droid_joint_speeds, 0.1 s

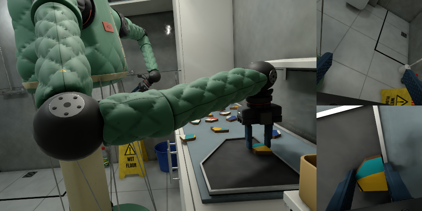R joints 30 44 -44 105 -128 96 124, 695 -289 36, 0 0 -100, 99 14 0, 44. L joints 8 97 -73 141 91 -77 63, 64 433 122, -82 -14 -55, -29 94 20, 110. Torso joints 860. Camera 515 -878 305, -20 96 -20, 98 18 -11

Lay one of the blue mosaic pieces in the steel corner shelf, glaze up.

[0.00, 0.00, 0.00, 0.00, 0.00, 0.00, 0.00, 0.47, 0.00, 0.00, 0.00, 0.00, 0.00, 0.00, 0.00, 0.00, 0.000]
